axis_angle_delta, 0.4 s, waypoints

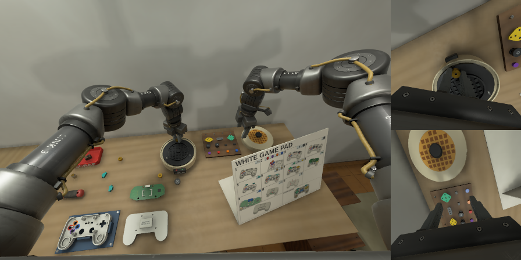R 636 -258 134, 0 0 -100, -99 -11 0, 64. L 635 73 77, -1 0 -100, -52 -86 0, 20. Base. Camera 155 -29 700, 65 1 -76, -1 -100 -2

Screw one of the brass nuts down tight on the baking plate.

right position: 0.0 0.0 0.0; rotation: -0.86 0.52 -0.02 0.1
left position: -0.1 0.1 -0.1; rotation: -0.01 0.00 -1.00 54.2; gripper: 0.0
base: 0.0 0.0 0.0
